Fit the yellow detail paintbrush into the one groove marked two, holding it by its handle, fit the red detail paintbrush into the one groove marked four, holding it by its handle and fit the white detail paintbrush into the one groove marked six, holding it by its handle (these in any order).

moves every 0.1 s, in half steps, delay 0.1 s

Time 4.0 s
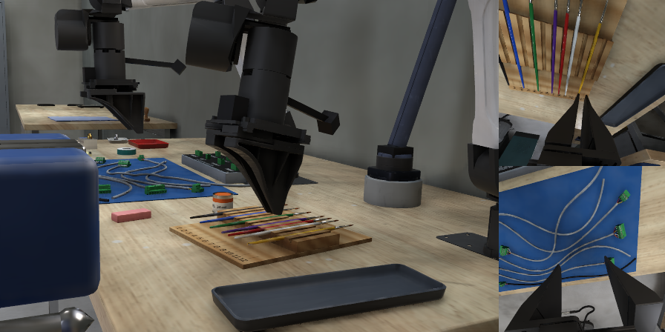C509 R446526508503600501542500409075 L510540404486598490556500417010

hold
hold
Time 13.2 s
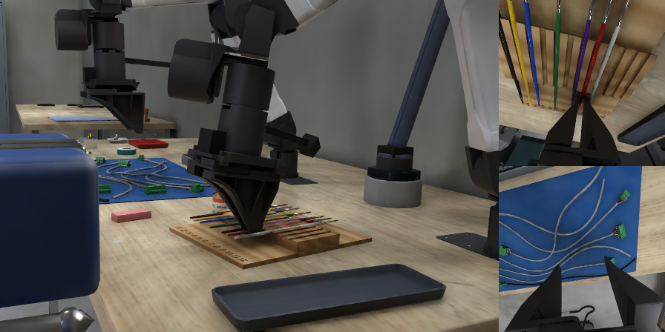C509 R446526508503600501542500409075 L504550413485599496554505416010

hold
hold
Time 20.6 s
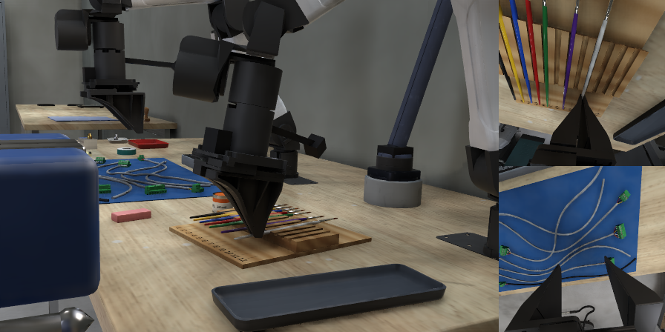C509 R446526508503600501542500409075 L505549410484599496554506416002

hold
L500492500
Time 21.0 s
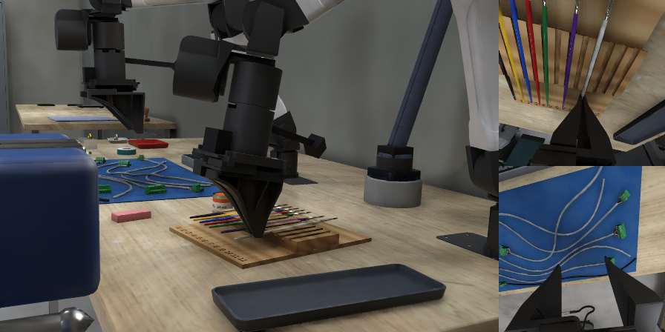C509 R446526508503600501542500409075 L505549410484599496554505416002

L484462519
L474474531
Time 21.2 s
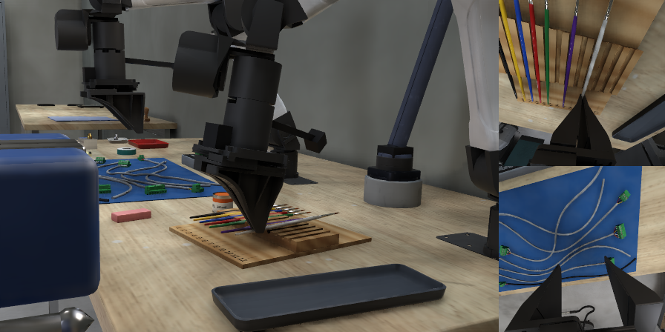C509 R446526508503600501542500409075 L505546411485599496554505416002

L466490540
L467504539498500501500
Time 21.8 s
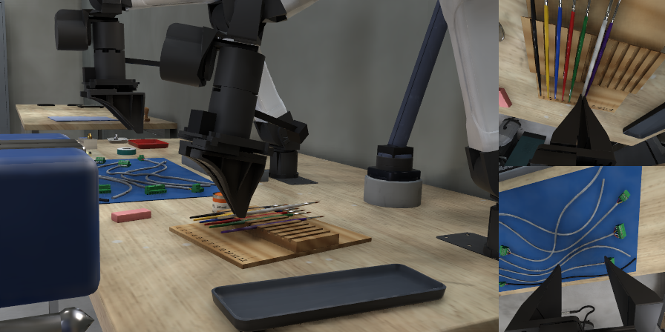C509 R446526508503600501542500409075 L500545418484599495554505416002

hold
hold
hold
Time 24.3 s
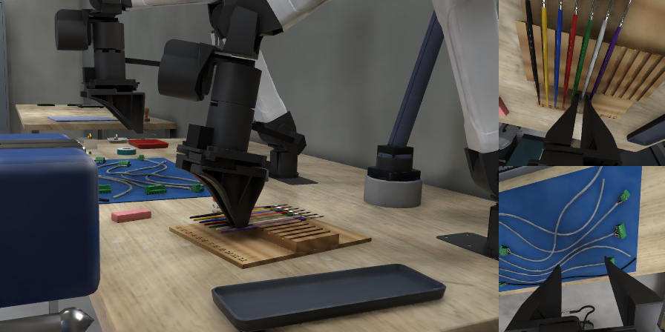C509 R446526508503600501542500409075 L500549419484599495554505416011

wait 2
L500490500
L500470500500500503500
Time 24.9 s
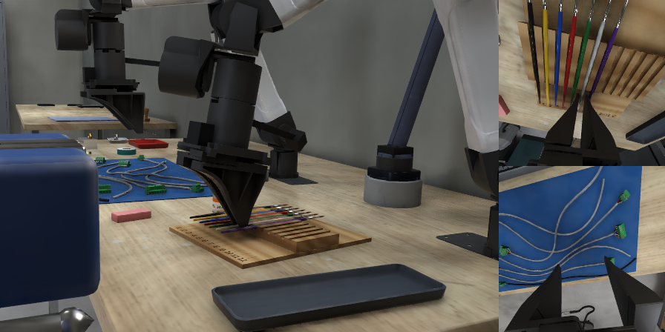C509 R446526508503600501542500409075 L500546419484599495554504416011

L515418514494502508500
L524420519492502509500
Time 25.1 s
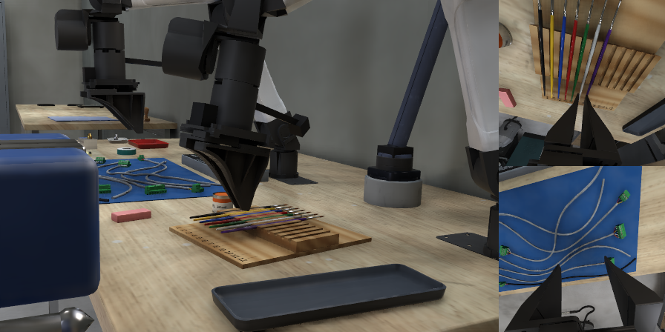C509 R446526508503600501542500409075 L502537420482598493553504415011

L530440519494502508500
L529462515
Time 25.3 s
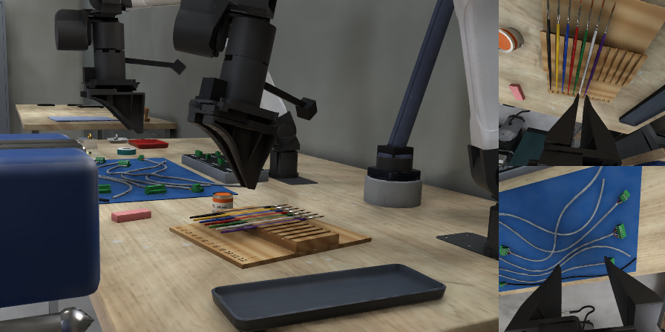C509 R446526508503600501542500409075 L504533422480598492553504415011

L521480509497500503500
hold
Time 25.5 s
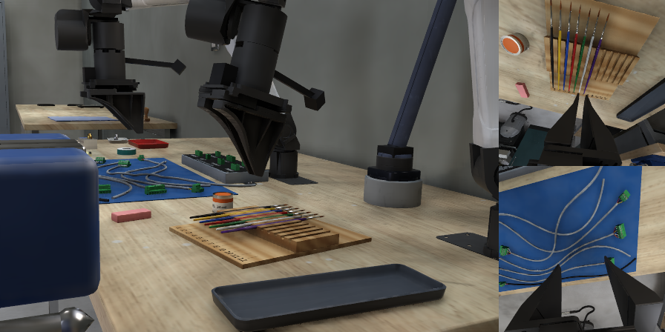C509 R446526508503600501542500409075 L505531423479597491552504415011

hold
hold
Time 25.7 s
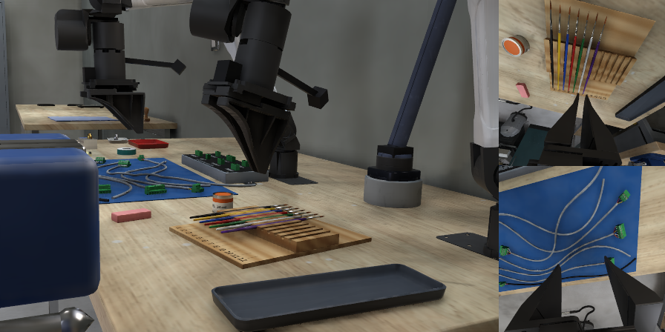C509 R446526508503600501542500409075 L506531423479597491552503415011

hold
hold
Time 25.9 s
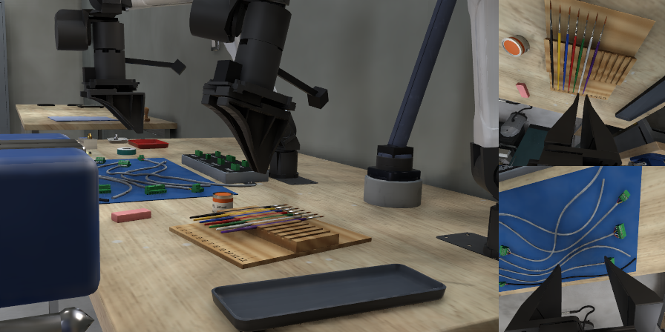C509 R446526508503600501542500409075 L506531423479597491552503415011

hold
hold
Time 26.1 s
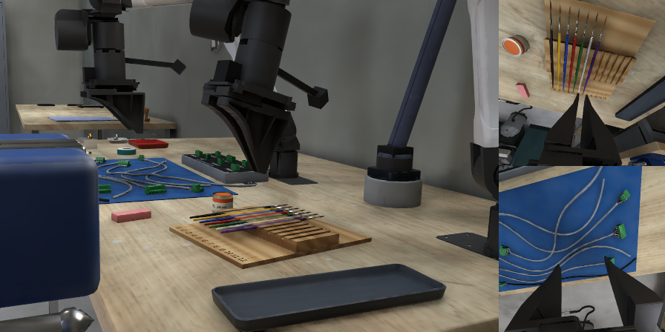C509 R446526508503600501542500409075 L506531423479597491552503415011

hold
hold
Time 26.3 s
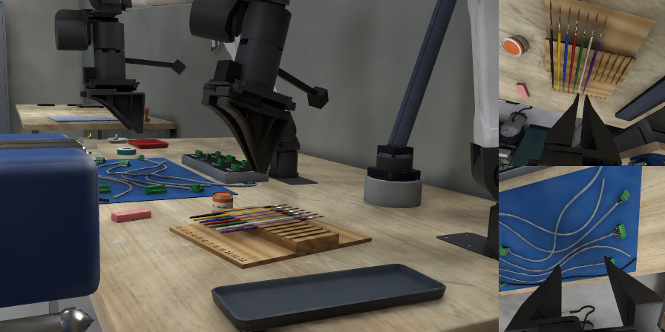C509 R446526508503600501542500409075 L506531423479597491552503415011

hold
hold
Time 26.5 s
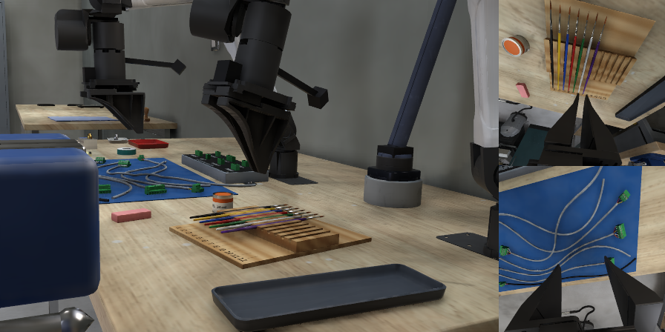C509 R446526508503600501542500409075 L506531423479597491552503415011

done
